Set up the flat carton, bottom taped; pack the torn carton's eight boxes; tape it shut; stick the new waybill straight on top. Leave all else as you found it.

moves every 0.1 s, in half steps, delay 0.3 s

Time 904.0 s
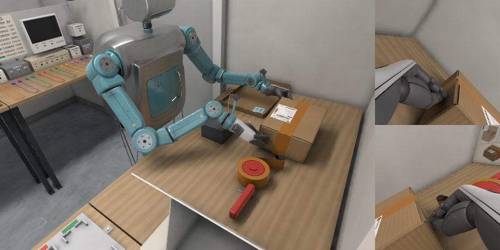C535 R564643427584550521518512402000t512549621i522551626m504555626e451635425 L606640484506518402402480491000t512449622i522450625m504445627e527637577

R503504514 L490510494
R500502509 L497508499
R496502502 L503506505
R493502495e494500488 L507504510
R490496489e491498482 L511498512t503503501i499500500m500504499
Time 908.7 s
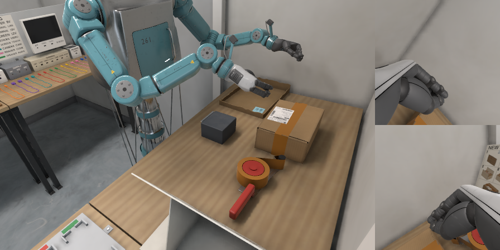C535 R558587424584550523519512403000t513544622i522550626m504553625e445584425 L609586491505518402402481492000t512455622i523450626m503448626e525590578

R500482500e496468505 L500480500e493472495
R500492500 Le495488494
Lt500501500
hold
hold
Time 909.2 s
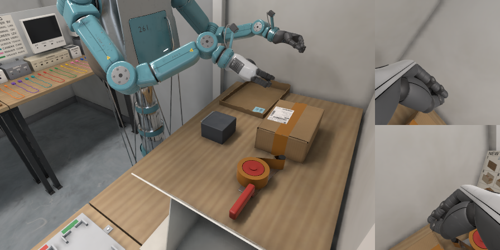C535 R558579424584550523519512403000t513544622i522551626m504553625e444573426 L609578491505518402402481492000t512454622i524450626m503448626e524580576

hold
hold
B500495500
B499484498
B499471497
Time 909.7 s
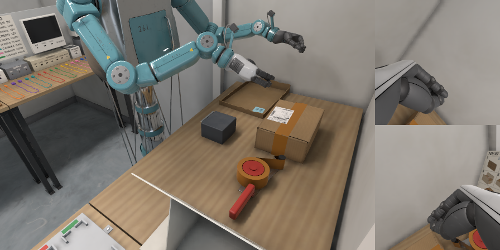C535 R558579424584550523519512403000t513544622i522551626m504553625e444572426 L609578490505518402402480492000t512454622i524450626m503448626e524580576

Li499501499 B500459496
B500449495
B499442494
B499438493
L497498499i500501500 B499437493
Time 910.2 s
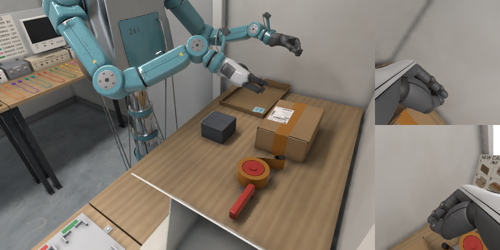C535 R548579412584550522518512402000t513544622i522551626m504553625e436572417 L600578478504518402402481493000t512454622i523451625m503448626e517580567

Ri499498500 B499439494
Li500501500 B499444495
B499451495
B500460496
B500472497
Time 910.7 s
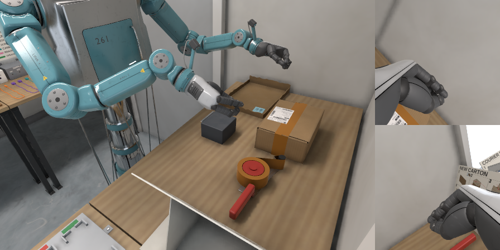C535 R524579383584550520516512402000t513543622i522550626m504553625e412572392 L577578448501518402402481495000t512454622i523450625m503448626e497580539

B500485498
hold
hold
Ri501500500
hold
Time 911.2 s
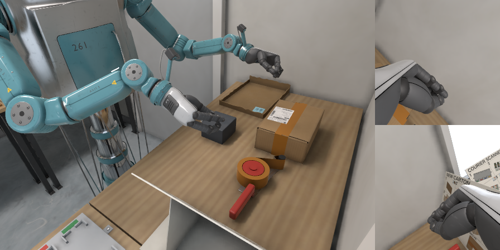C535 R512579369585550519515512402000t513543622i522549625m504553625e398572377 L565578433500518402402481496000t512454622i523450625m503448626e485580523

hold
hold
hold
R497500474504502500500
R493500444512504500500t501496501i500505501m500503500
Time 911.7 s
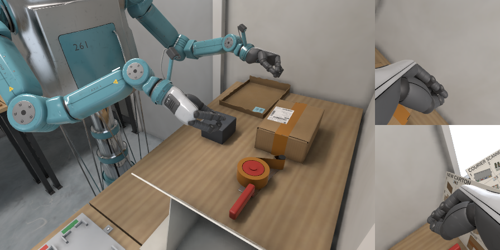C535 R512579370585550519515512402000t513543622i523549625m504553625e399572377 L566578434500518402402481496000t512454622i523450625m503448626e485580523

R491500413519504501500t501487502i501513502m500509501
R488502391524506502500t501481501i502519501m500511500
R482500374532512503500t501484500i501520500m500514500e493462456
R476498363540520505500t500490500i499510498e503452457
R470496360543528510500t500496501i498506499e513446462
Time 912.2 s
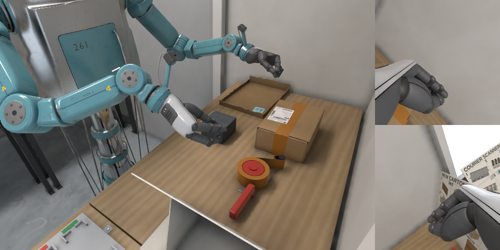C535 R511579357585548521512522403006t514535623i523554627m504558625e397570374 L566578434500518402402481496000t512454622i523450625m503448626e485580523

R464496366540534514500t501499501e524442470
R459496378536544518500e535436480 Li499501499
R460498396533554520500t501501500i499500499e545430490
R473512433527552519500e548442502
R485530467519542517500 Li500501500
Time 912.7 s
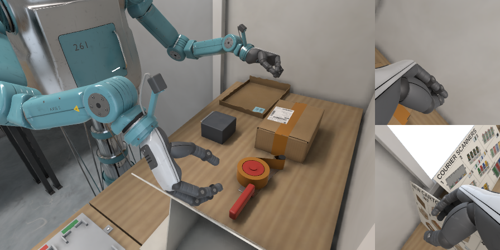C535 R504579322586548518488554417032t514523624i522570626m504570625e399558364 L566578434500518402402480496000t512454622i523450625m503448626e485580523

R500542496509524511500
R509540508
R508528509
hold
hold
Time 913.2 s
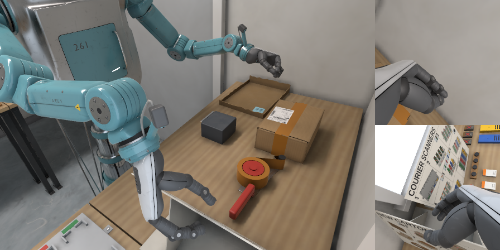C535 R499584309582557499455564438031t515523624i521570625m504570625e409546364 L566578434500518402402480496000t512454622i523450625m503448626e485580523

hold
R504514507t500501500
R510528513t501508499i500496500m500498500
R514540520t500502500i500499500
R515540522t500505500i500498500
R512536516t501515496i500490497m500494498
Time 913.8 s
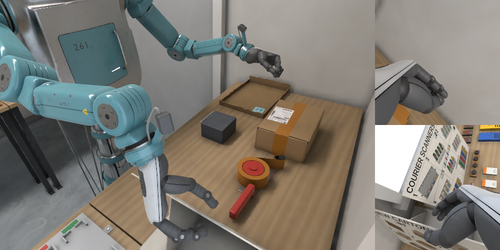C535 R500588310582557499455564438031t515523624i521570625m504570625e411547366 L566578434500518402402481496000t512455622i523450625m503448626e485580523

R509526511t500502500i500498500m500499500
R506514506t500496501i500502501
Rt499491502i500505502
hold
hold
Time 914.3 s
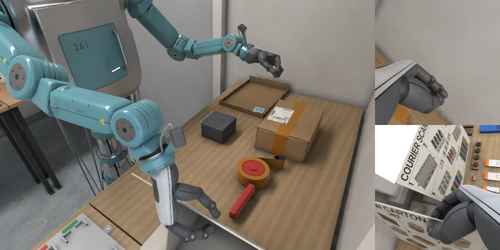C535 R503598315582557499455564438012t516536622i521562624m504565624e414548370 L566578434500518402402480496000t512455622i523450625m503448626e485580523

Rt500503500i500497500m500498500
Rt500505500i500494500m500496500
Rm500496500
Rt500504500i500494500m500496500
Rt500504500i500494500m500496500
Ri500494500m500496500
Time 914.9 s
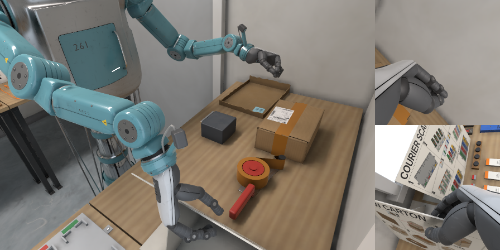C535 R504598315582557499455564438020t515530624i521564626m504565625e415547371 L566578434500518402402480496000t512455622i523450625m503448626e485580523

Rt500504500i500494499m500496500
Rt500504500i500494499m500496500 Li499502499
Rt500504500i500499499m500496500
Rt500504500m500495500
Rt500504500i500501500m500495500
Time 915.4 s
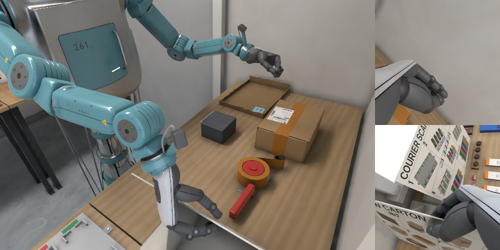C535 R504598315582557499455564438007t515535624i521556626m504559625e415547371 L566578434500518402402480496000t512455622i523450625m503448626e485580523

Rt500505498i500496499m500498499 Li500501500
R500500500t502517493i499488496m500495497
Rt504528486i498481491m500490494
Rt504530484i498481490m500489493 Lt499500500
Rt504530484i497480490m501488493
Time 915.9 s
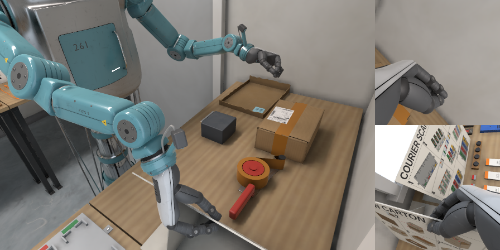C535 R504599315582557499455564438001t515539625i521554625m504555626e415547371 L566578434500518402402481496000t512455622i522450625m503448626e485580523

Ri496481491m501489494
hold
Rt504530485
hold
hold
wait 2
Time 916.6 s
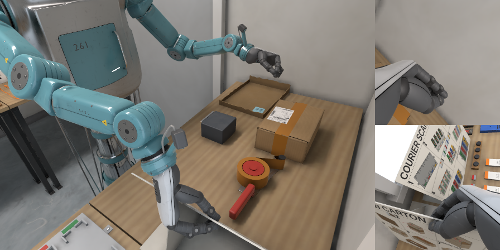C535 R504599315582557498454563438000t514541624i520552625m503555625e415547371 L566578434500518402402480496000t512455622i523450625m503448626e485580523

R501498502
Lt500501500i499502499
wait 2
R509490511495500503500
R519482526489500509500
R531472542484500512500
R535464549480500514500 Li500501500
R532456544482500513500e530468524
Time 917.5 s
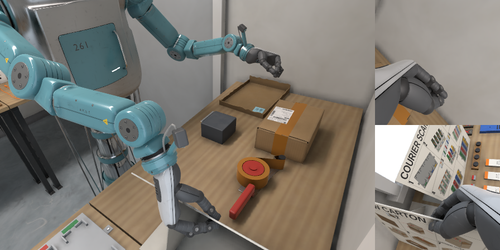C535 R504598316581558498454562437000t514541624i520552625m503555625e415548371 L566578434500518402402480496000t512455621i522451625m503448626e485580523

R524448533487500510500e522464510
R510452517494500506500e509472495
R504462507e500480488
R500478500500500500500 Lm500502499
hold
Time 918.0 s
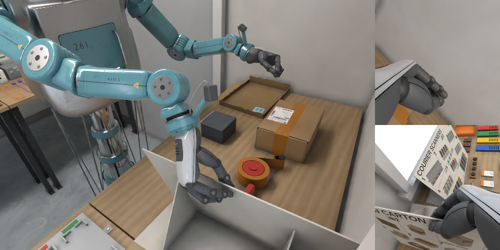C535 R512588326575565488448546428000t514541624i520552625m503555625e422542377 L566578434500518402402481496000t512455622i522450625m503448626e485580523

hold
R500498500
R498496501
R497488506500496500500
R493482516500492500500
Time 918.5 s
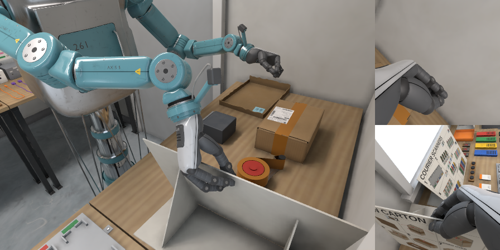C535 R512583327574566487447545428000t514541624i520552625m503555625e422539375 L566578434500518402402480496000t512456622i522450625m503448626e485580523

R489470525499486498500
R484462532497480499500
R478456543497476499500t507530485i499480490m502488494
R474456552499470498500e450514457
R469464562500462500500
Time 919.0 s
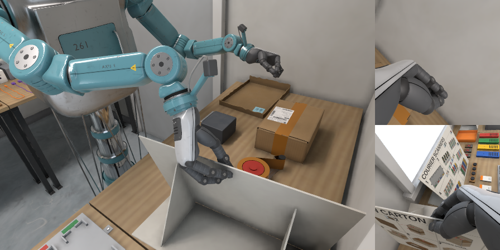C535 R511580330575566491451545425000t514541624i520552625m503555625e417542371 L566578434500518402402480496000t512456622i522450625m503448626e485580523

R466476568500456500500
R462488575500452500500
R462492578503452501500
R460496579503452501500
R458498580502452499500e453512479 Li499502499
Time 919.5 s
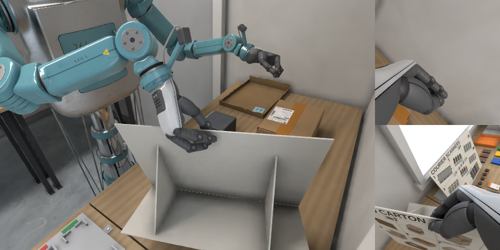C535 R504570345575565512476543413000t515541624i521552625m505555625e404548361 L566578434500518402402480496000t512456622i522450625m503448626e485580523

R456500583500452500500e454508480
R454498584501452502500
R455500586503452501500
R454502584503454501500
R454504584502456499500
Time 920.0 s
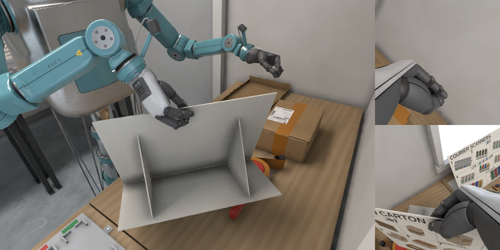C535 R494570365565566539510543410000t515541624i521552625m505555625e391552356 L566578434500518402402480496000t512456622i522451625m503448626e485580523

R454506584502458499500
R453514583501458502500e480508498
R454520580501460502500e483508498
R459524572502466499500
R463526563502470499500 Li500501499
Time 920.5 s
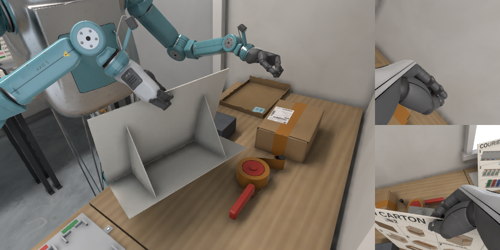C535 R480571390542566563547543423000t515541624i521552625m505555625e384556354 L566578434500518402402480496000t512456622i522451625m503448626e485580523

R472530548501476502500
R481534532501484502500 Lt499500500i500501500
R489532518 Li500501500
R495528507500498500500
R498516501
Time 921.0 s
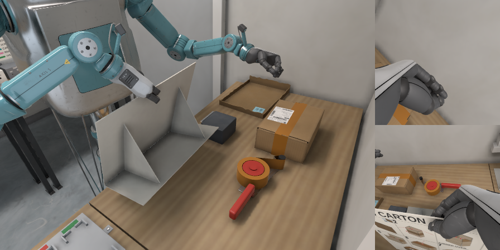C535 R468578408521566572568543441000t515541624i521552625m505555625e380559355 L566578434500518402402481496000t512456622i522451625m503448626e485580523

hold
hold
R500498500
R500500500
R500510500500502500500
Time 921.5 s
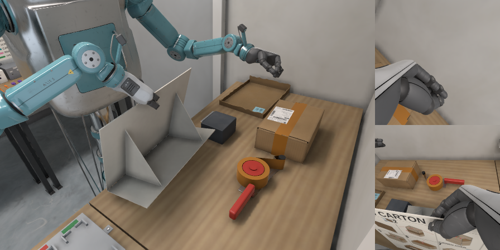C535 R467583411519566573570544443000t515541624i521552625m505555625e378562357 L566578434500518402402480496000t512456622i522450625m503448626e485580523

R500524500498504501500t507529485i498480489
R501538497498506501500
R505544493499508503500
R521542481503506510500
R539536471510502517500
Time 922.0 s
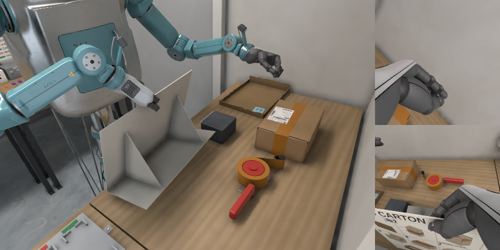C535 R467586411520566572569543442000t515541624i521552625m505555625e377563357 L566578434500518402402480496000t512456622i522450625m503448626e485580523

R544528468514500520500 Lt500501500
R537526472513500518500
R527522480510500513500 Li499502499
R519516485506500510500e523492503
R509506492e512492500
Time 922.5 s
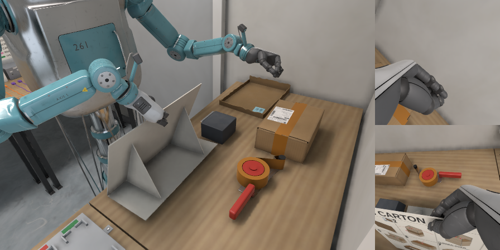C535 R474596405516564575562553442000t516541624i522551625m505555625e382565360 L566578434500518402402480496000t512456622i522450625m503448626e485580523

Re502496499
R501502497500502500500
Li500501500
R500504500t505523490i498485493m500491496
R500504500t502508497i499495498m500497499
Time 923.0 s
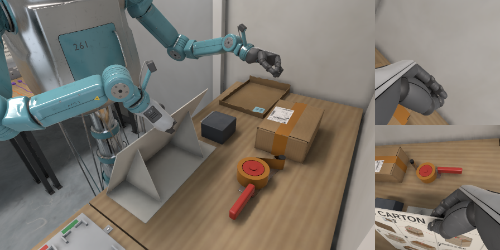C535 R478599402511561579558561445000t516540624i522551625m505554625e387563361 L566578434500518402402481496000t512456621i521451625m503449625e485580523

Rt500499500i501500500m500501500
Ri503501500m500502500
Rt501500500i501502500m500503500
Rt501500499i501503500m500503500
Rt500496499i501507500m500506500
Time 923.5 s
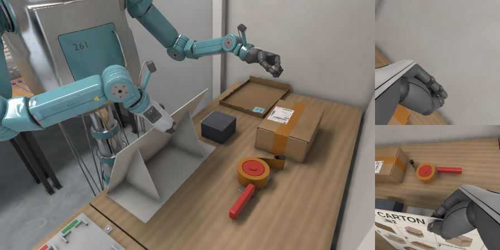C535 R478599402512561579557561445000t515538624i521551625m505554625e387563361 L566578434500518402402481496000t512456621i522451625m503449625e485580523

Rt500490499i500513500m500511500
Rt500486500i499514501m499511501 Lm501501499
Rt500490500i499511501m499508500 Li500502499
Rt500496501
hold
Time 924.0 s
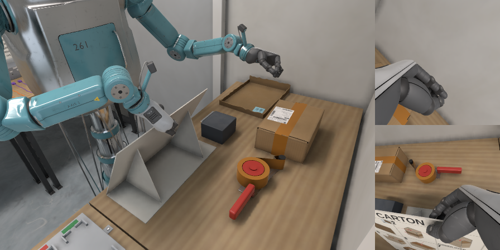C535 R478599402511561579557561445013t515532624i522559624m505562625e387563361 L566578434500518402402480496000t512456621i522451625m503449625e485580523

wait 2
R500498500
R506486494
R513470490
R518460487
R520458486
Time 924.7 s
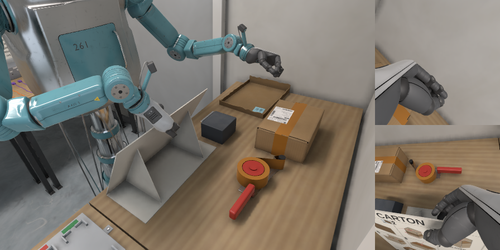C535 R478599402511561579557561445031t515523625i521570625m504570625e387563361 L566578434500518402402480496000t512456621i522451625m504448625e485580523

R513472490
hold
hold
Lm500501500
hold
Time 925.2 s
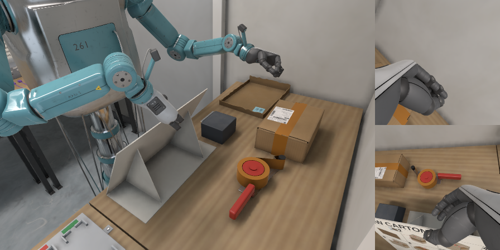C535 R482590399511561579557561445031t515523625i521570625m504570625e391559360 L566578434500518402402480496000t512456621i522451625m504448625e485580523

hold
R506482494t500496499i500505500m500505500 L492498507t500503501i500499501m500499500
R509462488t500490499i500510500m500510500 L482496513t499513502i500489502m500490501
R497444483t500490500i500510500m500510500 L474494519t499524502i501480502m499482501
R479434480i500506500 L471492521t500525501i500480501m500479500
R466432481 L471492521t502516500i499483499m501486499
R464436482 L472494519m501492499
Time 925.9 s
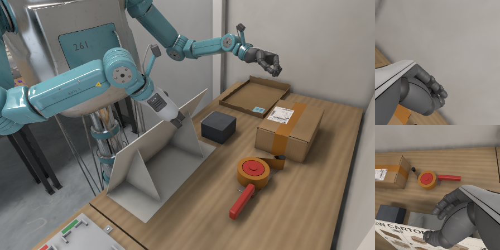C535 R483587398511561579557561445040t515520624i521574625m504574625e392557359 L564577436500518402402481496000t512460622i522448626m504446626e483581525

R469450486 L477496516t502501500
R478464490e486478483 L482496513m500499500
R488480495
R496492498 Lt501499501
L500500500
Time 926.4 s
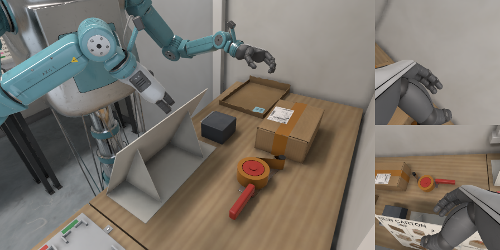C535 R475570394512561578557560444053t515513625i521580625m504581625e388551354 L557576441500518402402481496043t513483623i521425626m504425626e478582531

hold
L500502504502500499500t501498501i500504500m500503500
L500510521507504496500t501495500i500506500m500506500
L500520539515508494500t501495500i500506500
L500532564522512490500t501494500i500505500m500506500
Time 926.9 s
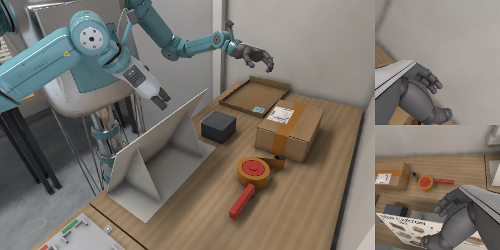C535 R474568393512561579557561445053t515513625i521580625m504581625e387549352 L556575442500518402402480496042t514482624i521425626m504425626e477583532

L499540582527514487500t500495500
L499548598535518484500t500497499i500503499m500502499
L499552607541520483500t501489497i500508498m500504498
L500556611546524480500t500499500i499500500m500501500
L499556609549526476500i500498501m500499501
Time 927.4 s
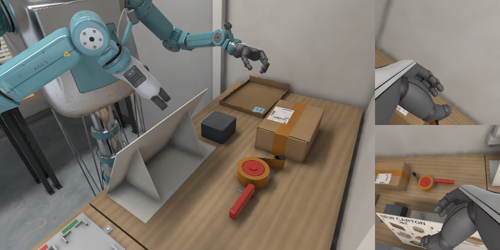C535 R474568393511561579557561445053t515513625i521580625m504581625e387549352 L556582454495533406401488502028t515475625i521432626m504432626e478574546

L499556609549526476500i500496501m500498501
L497558610548524479500
L497560610546524480500
L496560609546524480500
L496560609545524478500
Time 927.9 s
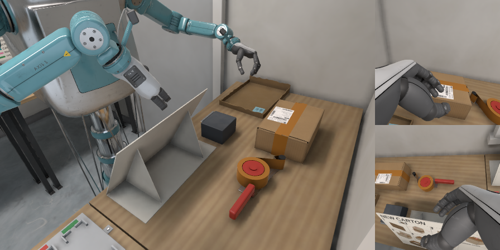C535 R474568393511561579557561445053t515513625i521580625m504581625e387549352 L555596481487566426402501518023t515472624i521434625m504434625e477559562

L496560609545524478500
L494562610546522480500
L494562610546522480500
L495562607546522480500
L495560602544522479500
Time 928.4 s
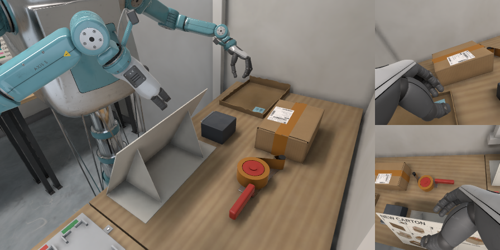C535 R474568393511561579557561445053t515513625i521580625m504581625e387549352 L554615515491593465410508543025t515473624i521433626m504433625e472556567

L495562586538520482500
L496562565530514487500
L499556538518508492500
L500546516
L500528504
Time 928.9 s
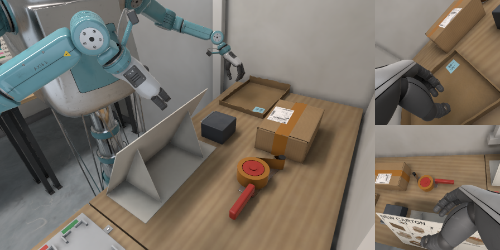C535 R474568393511561579557561445053t515513625i521580625m504581625e387549352 L553631543506600504421502562025t515473624i521433626m504433625e468557568

hold
hold
hold
hold
hold
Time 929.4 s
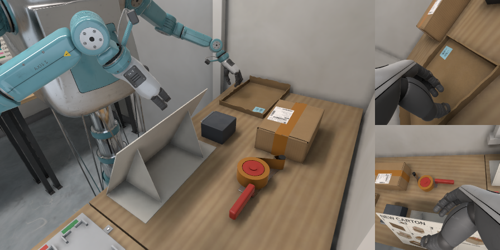C535 R474568393511561579557561445053t515513625i521580625m504581625e387549352 L553641549510599511424500564025t515473624i521433626m504433625e468562565

L501498502
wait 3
L498520504
L495540507
L494554506
L498558504
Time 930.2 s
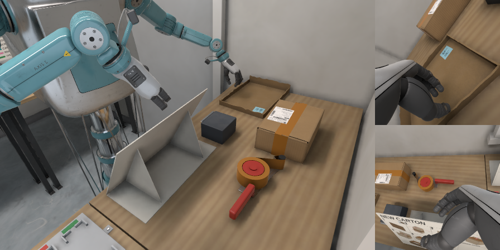C535 R474568393511561579557561445053t515513625i521580625m504581625e387549352 L553641549510599512423500564025t515473624i521433626m504433625e468562565

L497550499
L499536498
L500518500
hold
hold
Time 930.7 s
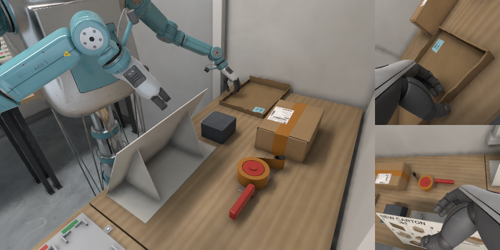C535 R474568393511561579557561445053t515513625i521580625m504581625e387549352 L552653550509599511423500564025t515473624i521433626m504433625e470570557

hold
Lt500494500i500506500m500505500
hold
Li500506500m500505500
Lt500495500i500506500m500506500
Lt500496500i500506500m500505500
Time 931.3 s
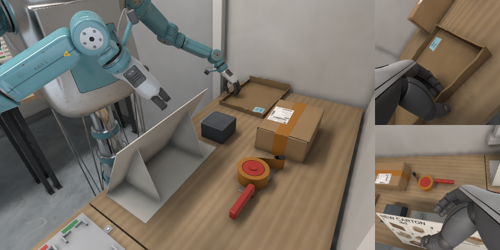C535 R474568393511561579557561445053t515513625i521580625m504581625e387549352 L552656550510599511423500564023t515472624i521434626m504434625e470571555

Lt500496500i500506500m500506500
Lt500496500i500507500m500506500
Lt500495500m500506500
Lt500495500i500503499m500505500
L500502500t500493497i499507497m500502498
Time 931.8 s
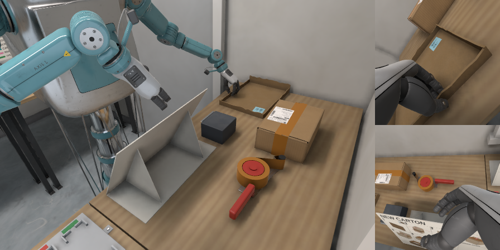C535 R474568393511561579557561445053t515513625i521580625m504581625e387549352 L552656550510599512423500564007t515465624i521443626m504442626e470571555

Lt502481492i499514494m501506496
Lt504469484i498520490m501509494
Lt504466482i498520489
Lt504465482i497521489m500509495
Lt504466483i497523488m500510495
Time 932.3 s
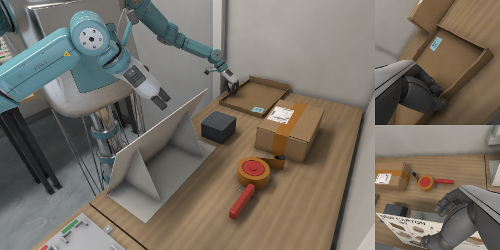C535 R474568393511561579557561445053t515513625i521580625m504581625e387549352 L552656550510599512423500564000t515463625i521450625m504448625e471571555

hold
hold
L490500487
L477500472
L462500455500498500500e469486530
L453500442e465482532
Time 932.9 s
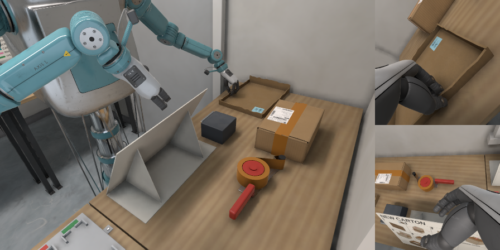C535 R474568393511561579557561445053t515513625i521580625m504581625e387549352 L552656550510599511423500564000t515461624i522449626m504448625e470571555

L446500434498498501500e460492523
L441502430498496501500e449512508
L444500431e440528493
L450500437500496500500e441536481
L460500451e453530479
